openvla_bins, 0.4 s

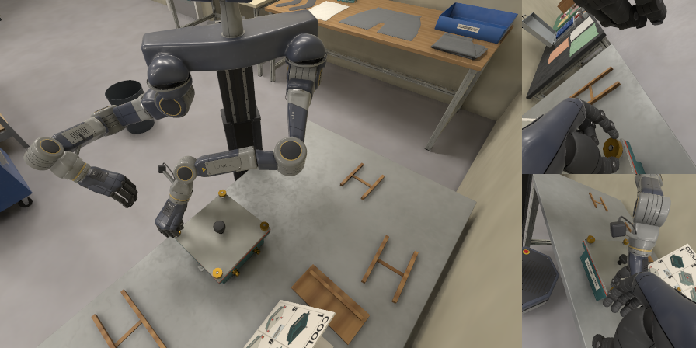R -432 71 856, 5 65 76, 100 0 -6, 40, tips 15 19 124, 21 74 126, 4 74 125, -13 75 122, -28 76 109. L -286 184 896, 5 64 76, 62 -62 48, 11, tips 8 -27 126, 24 -62 126, 7 -45 70, -10 -40 63, -21 -39 56. Base. Camera 916, -5 -65 -76

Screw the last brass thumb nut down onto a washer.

128 128 128 128 128 128 106 128 128 128 128 128 128 128 128 128 128 128 128 128 128 128 128 128 128 128 128 128 49 132 133 128 124 123 128 128 128 128 128 128 128 128 128 128 128 128 128
